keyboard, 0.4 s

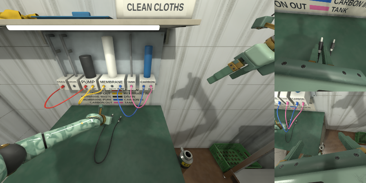R 306 135 298, -20 83 52, 94 1 34, 110. L -209 563 488, 19 68 71, 96 1 -27, 13. Base. Head 0 33. Camera 620, 0 55 84, 100 0 0

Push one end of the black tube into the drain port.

L> a48 r1 s80 k1 q2 j1 x13
